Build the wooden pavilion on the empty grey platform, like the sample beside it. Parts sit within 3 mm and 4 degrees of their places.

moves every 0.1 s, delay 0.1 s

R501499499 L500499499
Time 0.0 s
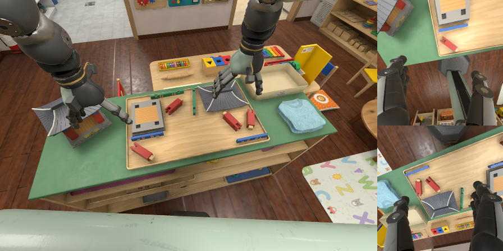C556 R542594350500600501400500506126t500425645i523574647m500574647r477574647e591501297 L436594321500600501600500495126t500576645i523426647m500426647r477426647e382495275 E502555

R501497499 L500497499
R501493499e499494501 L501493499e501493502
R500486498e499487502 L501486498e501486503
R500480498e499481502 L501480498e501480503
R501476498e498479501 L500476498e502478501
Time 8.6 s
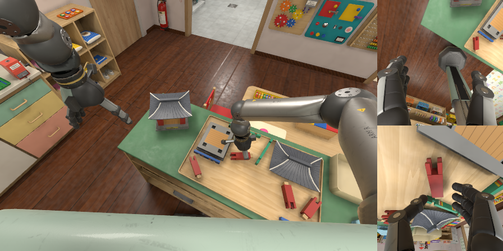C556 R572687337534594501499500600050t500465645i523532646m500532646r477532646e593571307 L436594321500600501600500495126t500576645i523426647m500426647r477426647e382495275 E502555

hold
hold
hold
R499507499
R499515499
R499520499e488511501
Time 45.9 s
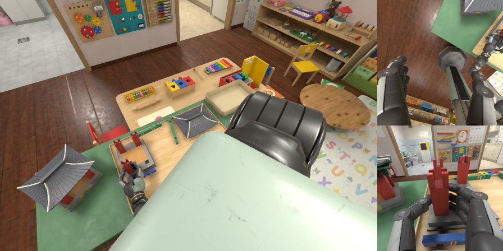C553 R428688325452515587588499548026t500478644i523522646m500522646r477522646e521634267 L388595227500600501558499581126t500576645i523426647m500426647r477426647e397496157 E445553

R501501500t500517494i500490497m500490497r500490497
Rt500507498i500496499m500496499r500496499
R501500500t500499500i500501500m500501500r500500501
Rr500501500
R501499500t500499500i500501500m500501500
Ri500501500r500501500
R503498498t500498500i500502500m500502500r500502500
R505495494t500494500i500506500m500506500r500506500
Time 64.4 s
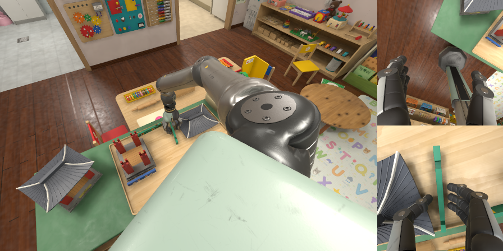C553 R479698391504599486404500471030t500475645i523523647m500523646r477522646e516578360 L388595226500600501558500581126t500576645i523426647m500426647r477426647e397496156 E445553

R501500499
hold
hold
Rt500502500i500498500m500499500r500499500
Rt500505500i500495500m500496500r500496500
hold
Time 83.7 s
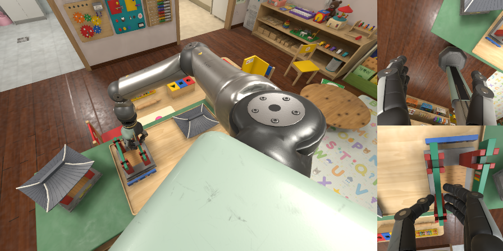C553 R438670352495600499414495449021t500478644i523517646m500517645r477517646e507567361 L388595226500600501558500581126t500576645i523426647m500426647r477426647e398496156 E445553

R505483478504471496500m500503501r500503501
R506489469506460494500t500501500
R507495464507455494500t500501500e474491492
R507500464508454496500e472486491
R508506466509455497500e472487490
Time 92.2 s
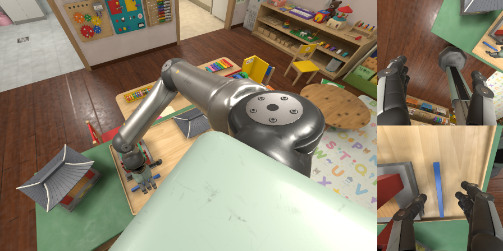C553 R449693313500600500550500413075t500455651i523563650m500548652r477559650e493575353 L388595226500600501558500581126t500576645i523426647m500426647r477426647e397496156 E445553

Rt500484496i500514492r500518489
Rt500490497i500508494r500511492
Rt500495498r500508494
R501499500t500501499i500507494m500496500r500506495
R501498500t500506499i500505495m500493500
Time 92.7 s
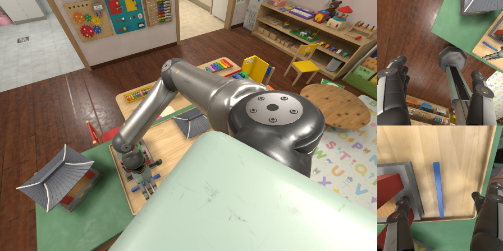C553 R449693313500600500550500413126t500425646i523597634m500573647r477600631e492575353 L388595226500600501558500581126t500576645i523426647m500426647r477426647e398496156 E445553

R500497500t500509499m500490500
R500496500t500510500m500489500r500501499
R501496500t500510500m500489500
R501495500t500508500m500489500
R501495500t500507500m500489500
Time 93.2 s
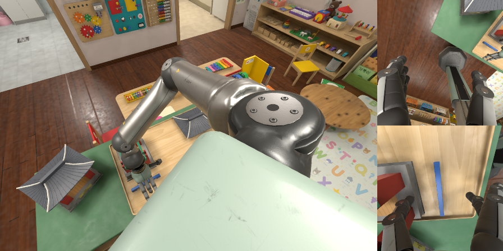C553 R449691313500600500550500413106t500437645i523598633m500560647r477600632e493574354 L388595226500600501558500581126t500576645i523426647m500426647r477426647e398496156 E445553

R501494500t500506500m500488500
R501495499t500506500m500488500e496494500
R500495499t500507499m500488500e496494500
R500495499t500508499m500489500e498497500
R501494500t500509500m500488500
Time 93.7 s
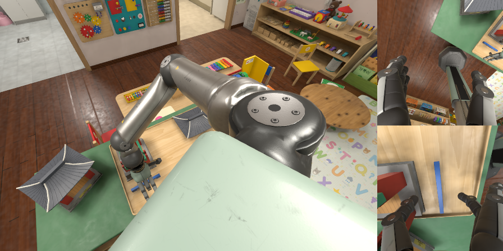C553 R449689313499600500550500413080t500445645i523598633m500543647r477600631e492572354 L388595226500600501558500581126t500576645i523426647m500426647r477426647e398496156 E445553

R501495500t500509500m500488500
R500495499t500510500m500488500
R500495499t500509500m500493500
R499495498t500509500m500495500
R499497498500500499500t500510500m500496500
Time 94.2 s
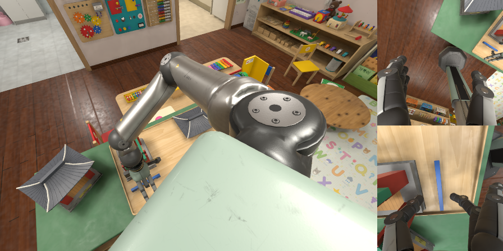C553 R449686313499600500550500413052t500457645i523598633m500527647r477600631e492571354 L388595226500600501558500581126t500576645i523426647m500426647r477426647e398496156 E445553

R499500498t500511500
R499502498t500512500
R499504498t500503499m500495499
R500504499t500510497i500502498m500483494r500500499
R500504499t500502500i500505496m500501500r500502498
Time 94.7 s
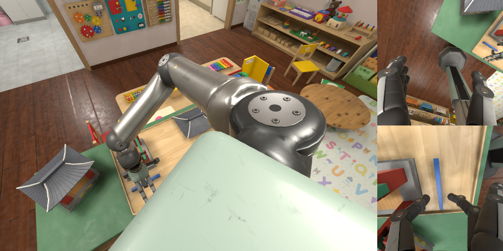C553 R448687312500600500550500413035t500470645i523598633m500523647r477600631e490571354 L388595226500600501558500581126t500576645i523426647m500426647r477426647e398496156 E445553

R500504499t500504500m500504501
R501503500t500502501r500503498
R501502500
R501501500r500504497
hold
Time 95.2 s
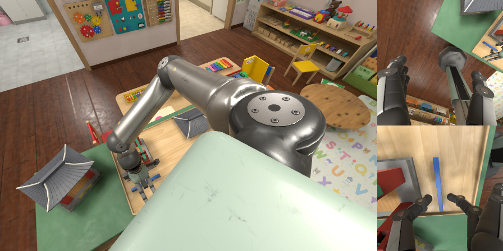C553 R447689312500600500550500413030t500475645i523601630m500522646r477600631e490573353 L388595226500600501558500581126t500576645i523426647m500426647r477426647e398496156 E445553

R501500500
hold
hold
hold
R501506501500499501500
R502513502
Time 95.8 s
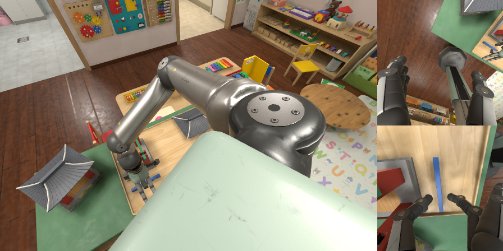C553 R447690312500600500550500413030t500475645i523602630m500523647r477601630e490573353 L388595226500600501558500581126t500576645i523426647m500426647r477426647e398496156 E445553

R502518502
R502519500
R501516500
R501511500
hold
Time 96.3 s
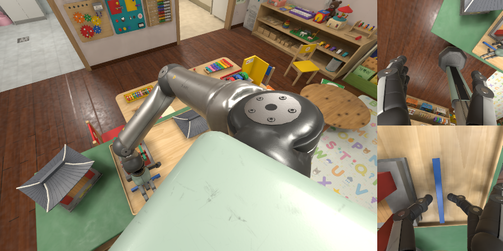C553 R448699313500600500550500414030t500475645i523602630m500523647r477601630e490578351 L388595226500600501558500581126t500576645i523426647m500426647r477426647e398496156 E445553

hold
hold
Rt500503500m500497500
R501500500t500505500m500495500
hold
Rt500505500m500495500
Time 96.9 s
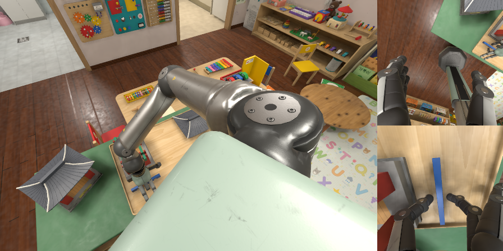C553 R448700313500600500550500414024t500478645i523602630m500520647r477601630e490579350 L388595226500600501558500581126t500576645i523426647m500426647r477426647e398496156 E445553

Rt500505500m500495500
Rm500495500
Rt500505500m500495500
Rt500505500m500495500
Rm500496500
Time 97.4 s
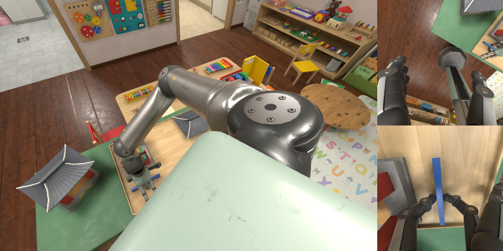C553 R448700313500600500550500414012t500484645i523602630m500513647r477601630e490579350 L388595226500600501558500581126t500576645i523426647m500426647r477426647e398496156 E445553

Rt500501500m500499500
Rt500509496i500499500m500485493r500499500
Rt500518491i500496503m500472484r500497503
R501496500t500521489i500493506m500467480r500494505
R501489500i500494505m500469481r500493505
R500478500t500522489i500495503m500467480r500493505
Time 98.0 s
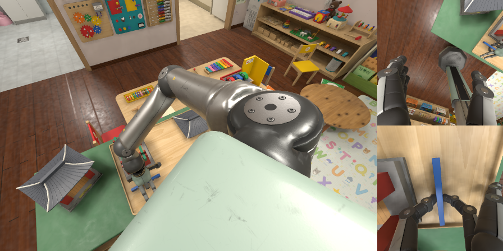C553 R448699313500600500550500414006t500487644i523595635m500510646r477598634e490579351 L388595226500600501558500581126t500576645i523426647m500426647r477426647e398496156 E445553

R500466501t500522488i500496503m500466479r500493505e501478509
R498454506i500497502r500493504
R494446513500500499500i500495503r500494504
R489443520499500499500i500497502
R485446528i500497502m500466478r500495503
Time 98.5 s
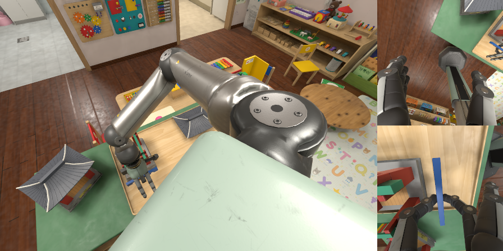C553 R446679315500600500550500414005t500487644i523589640m500510646r477587641e492566356 L388595226500600501558500581126t500576645i523426647m500426647r477426647e398496156 E445553

R481453535499500499500i500497501m500465478r500497501e506467507
R477459540499500499500t500522488i500499501r500499501e500471503
R474467545499500499500i500499500r500499500
R472476549499500499500i500498501r500498501
R471489550499500499500i500501499r500501499
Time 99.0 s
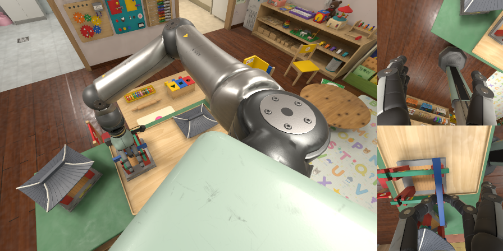C553 R435655335501600498550498414005t500487644i523587641m500510646r477584643e496550359 L388595226500600501558500581126t500576645i523426647m500426647r477426647e398496156 E445553

R470501550499500499500r500499500
R474514543499500500500
R482523531
R491524518500501500500r500497501
R497519508r500496501
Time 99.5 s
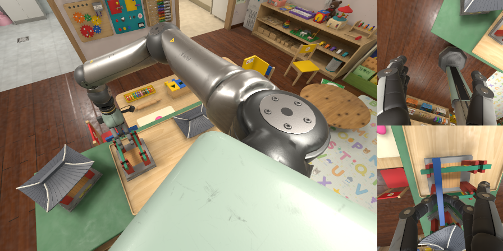C553 R422658358503600495550494414005t500487644i523583644m500510646r477581644e486553354 L388595226500600501558500581126t500576645i523426647m500426647r477426647e398496156 E445553

R500512502
R501506500
R501503500
R501502500
hold
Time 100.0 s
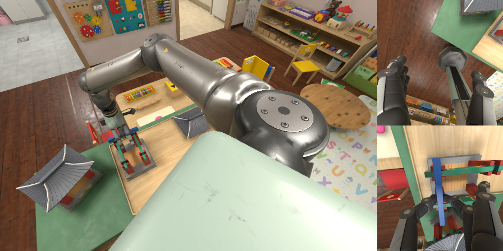C553 R420665361503600495550494413005t500487644i523583643m500510646r477577645e482557352 L388595226500600501558500581126t500576645i523426647m500426647r477426647e398496156 E445553

hold
hold
R501499499
R501501498501500501500
R501503497
R502504497501500500500
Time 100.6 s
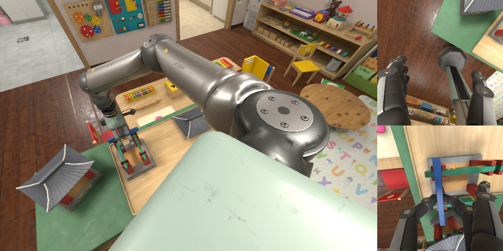C553 R420665361502600495550495413005t500487644i523583643m500510646r477577645e483557352 L388595226500600501558500581126t500576645i523426647m500426647r477426647e398496156 E445553

R501505498
R501505499
R501504500
R502504500
R502504499
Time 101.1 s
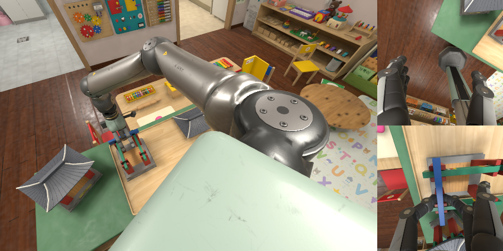C553 R420668360502600496550496413005t500487644i523583643m500510646r477577645e482559351 L388595226500600501558500581126t500576645i523426647m500426647r477426647e398496156 E445553

R501504499
R501504500
R501504500
R501504499
R501504499
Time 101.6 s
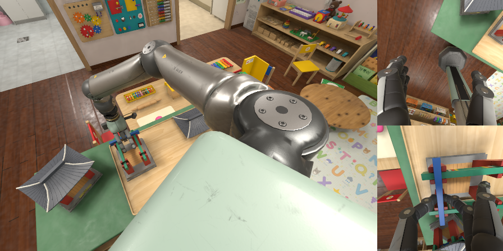C553 R420671360503600496550496413005t500487644i523583643m500510646r477577645e481561350 L388595226500600501558500581126t500576645i523426647m500426647r477426647e398496156 E445553

R501504500
R501504500
R502505499
R502504499
R501502500
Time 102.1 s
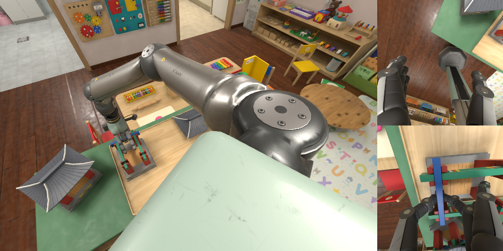C553 R420674360503600496550496413005t500487644i523583643m500510646r477577645e481563350 L388595226500600501558500581126t500576645i523426647m500426647r477426647e398496156 E445553

hold
Rm500464477
Ri500505497
R501499500
hold
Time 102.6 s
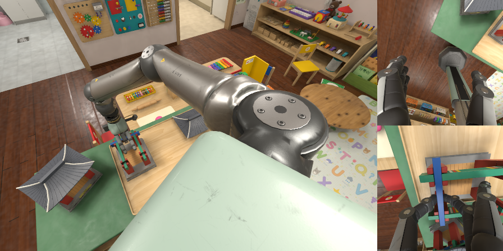C553 R420674360502600496550496413005t500488643i523585643m500510646r477577645e480563350 L388595226500600501558500581126t500576645i523426647m500426647r477426647e398496156 E445553

hold
hold
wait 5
Rt500512495m500480490
R501500499t500501500m500499500
R501501499t500499500m500501500
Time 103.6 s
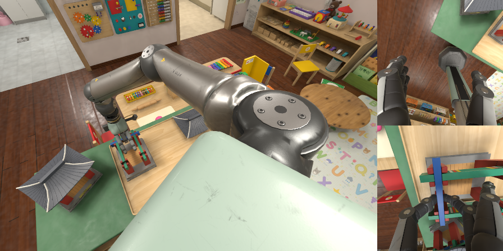C553 R420674360502600496550496413006t500487644i523588641m500511646r477577645e481563350 L388595226500600501558500581126t500576645i523426647m500426647r477426647e398496156 E445553

hold
Rt500499500
Rt500499500m500501500r500502499
Rt500495500i500503498m500505500r500505498
Rt500490500i500506496m500509500r500514493
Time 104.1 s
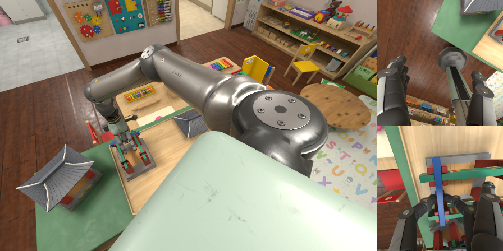C553 R420674360502600496550496413011t500485644i523588641m500513646r477578644e481563349 L388595226500600501558500581126t500576645i523426647m500426647r477426647e398496156 E445553

Rr500515492
Rt500495501i500509493m500505500r500517490
Ri500508494r500513491
Ri500507494r500509493
Ri500506494
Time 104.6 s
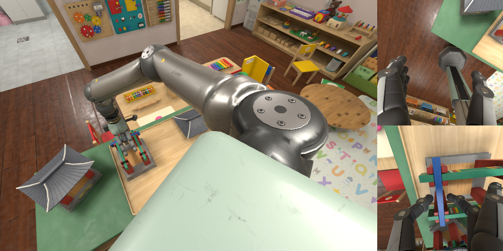C553 R420674360502600496550496413027t500477645i523597634m500521646r477599632e481563349 L388595226500600501558500581126t500576645i523426647m500426647r477426647e398496156 E445553

R501498500r500502498
Ri500503497r500503497
R502497500
R502496499
R501494499
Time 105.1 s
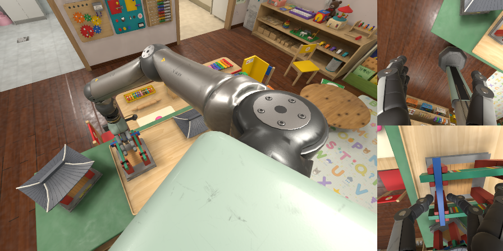C553 R420674360502600496550496413027t500477645i523602629m500521646r477600632e481563350 L388595226500600501558500581126t500576645i523426647m500426647r477426647e398496156 E445553

R505489499
R512482499
R528482500501500500500
R548488499
R562497499
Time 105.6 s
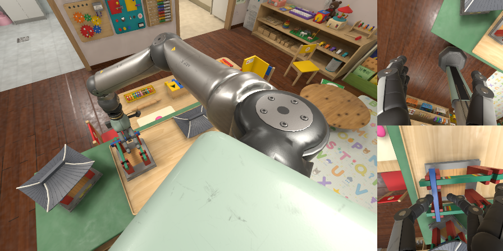C553 R428667360502600498550497413027t500477645i523602629m500521646r477600632e488558355 L388595226500600501558499581126t500576645i523426647m500426647r477426647e398496156 E445553

R566501499
R565504498
R563506497500499500500e552498511
R563508497e552498507
R563508498500500501500e555497504
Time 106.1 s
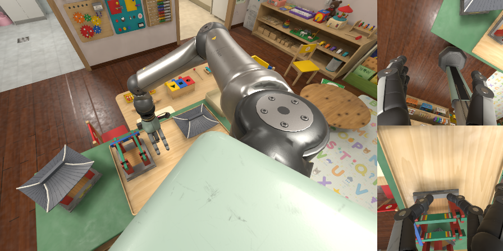C553 R462669358502600498550497414027t500477645i523602629m500521646r477600632e519556365 L388595226500600501558500581126t500576645i523426647m500426647r477426647e397496155 E445553

R564509498
R563509497
R563509498501500500500
R563510498
R562511497
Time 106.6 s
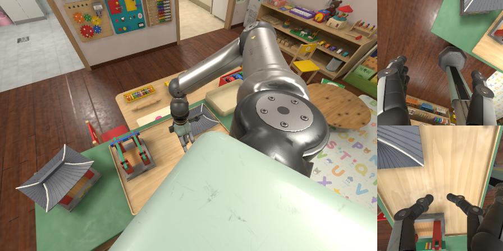C553 R496674357501600499550499413027t500477645i523602629m500521646r477600632e550555364 L388594226500600501558500581126t500576645i523426647m500426647r477426647e397495155 E445553

R561511497
R562511498500500501500
R562512498
R562513497e537491478
R560513497501500501500e530488479
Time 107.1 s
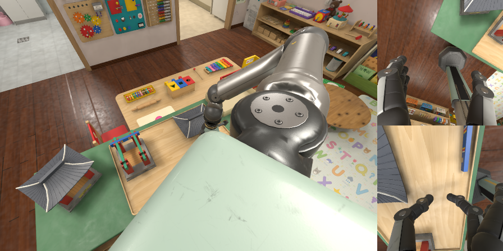C553 R529680356500600499550499414027t500477645i523602629m500521646r477600632e577554352 L387594226500600501558500581126t500576645i523426647m500426647r477426647e397496156 E445553

R558513498
R552512498
R539510498e508493494
R528509498e502495500
R515506498e497497502 Le500499501
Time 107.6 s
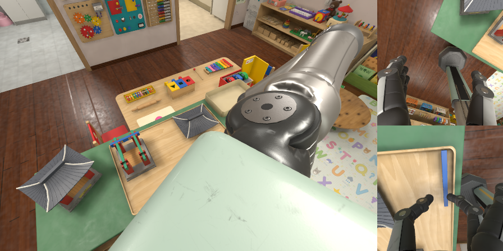C553 R556688355500600499550499414027t500477645i523602629m500521646r477600632e588549343 L387595226500600501558500581126t500576645i523426647m500426647r477426647e396496156 E445553

hold
hold
R500499499501500500500
hold
hold
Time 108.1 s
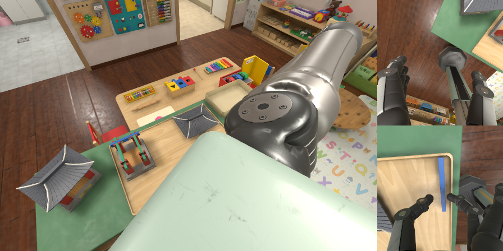C553 R559689355500600500550500414027t500477645i523602629m500521646r477600632e588548344 L387595226500600501558500581126t500576645i523426647m500426647r477426647e397496156 E445553

R502500497t500503500m500497500r500503498
R503501496500501500500t500506498i500499501m500492498r500502498
R503502496t500501500i500501500m500499500r500502498
R502502497t500503499m500497499
R501502498t500509497i500497503m500488496r500497503
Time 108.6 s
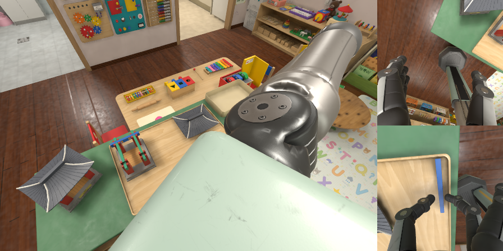C553 R560690354500600500550500413020t500480644i523603629m500517646r477602630e588548344 L387595226500600501558500581126t500576645i523426647m500426647r477426647e397496156 E445553

R500502499t500500501i500499500m500501501r500501499
R500502499
hold
R501502498t500497501i500502499
R501504498i500500501r500503497
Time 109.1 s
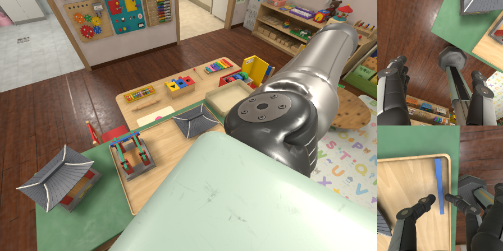C553 R560691353500600500550500413019t500481645i523602629m500518646r477600631e587549345 L387595226500600501558500581126t500576645i523426647m500426647r477426647e397496156 E445553

R500510499i500501500
R500516500i500499501
R500515499
R500510498
R500505498
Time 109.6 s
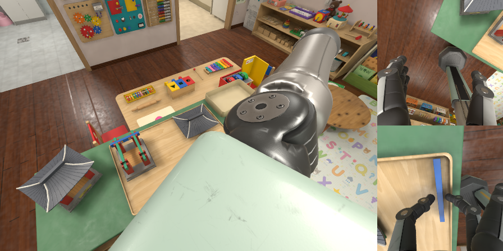C553 R560698353500600500550500413021t500480645i523602629m500518647r477600631e582553348 L387595226500600501558500581126t500576645i523426647m500426647r477426647e397496156 E445553

hold
R501499499
hold
Rt500502500m500500501r500502498
Rt500506500m500496501
hold
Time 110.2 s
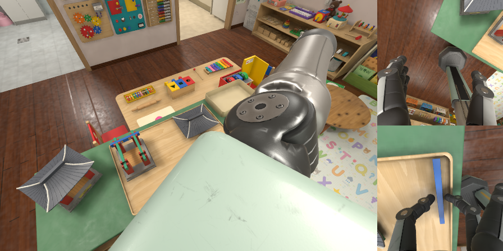C553 R560699353500600500550500413019t500480645i523602630m500517646r477600632e581554349 L387595226500600501558500581126t500576645i523426647m500426647r477426647e397496156 E445553

Rt500506500m500495500
Rt500503500r500503497
Rt500508497i500499501m500487495r500502498
Rt500517492i500497503m500474487r500499500
Rt500523488i500493505m500466480r500496503
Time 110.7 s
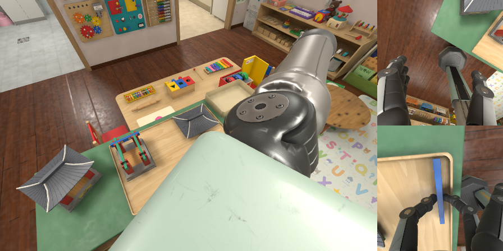C553 R560699353500600500550500413008t500486645i523602630m500512647r477599633e581554349 L387595226500600501558500581126t500576645i523426647m500426647r477426647e397496156 E445553

R500498499t500520489i500493506m500470482r500495504
R500493499t500519490i500494505m500471483r500496503
R498485498t500518491i500493505m500472484r500497502
R488478496m500472485
R474473494i500495503r500499501
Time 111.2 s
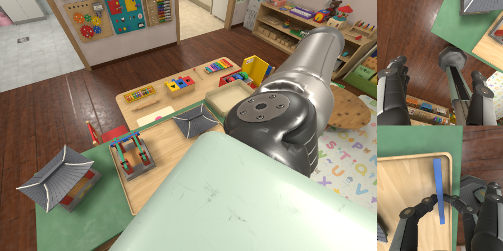C553 R559695353500600500550500413006t500488644i523592638m500511646r477589640e583552347 L387595226500600501558500581126t500576645i523426647m500426647r477426647e397496156 E445553

R458473492499500500500t500517492i500494504
R447475489i500493504
R441478488499500499500m500473485
R440479488i500497501
R441480488i500497501
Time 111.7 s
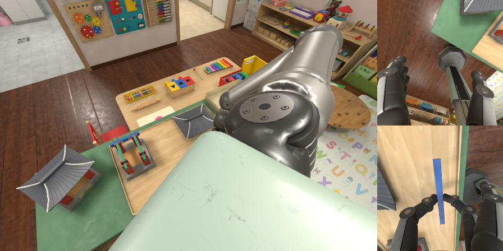C553 R533682349500600499550499413006t500488644i523583643m500511646r477589640e582551348 L387595226500600501558500581126t500576645i523426647m500426647r477426647e397496156 E445553

R440480487499500499500i500497501
R440481487i500496502
R440482488
R439483488
R440484488499500499500
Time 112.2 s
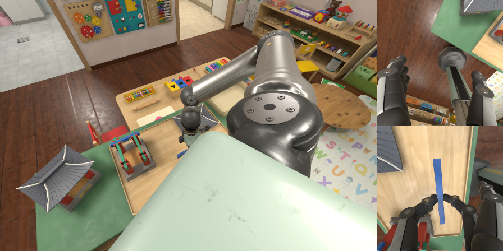C553 R500672343501600498550498413006t500488644i523579645m500511646r477589640e562559359 L387595226500600501558500581126t500576645i523426647m500426647r477426647e397496156 E445553

R439484487e437505513
R439485487e435503508
R440486488e437501503
R440487487499500499500
R438488487
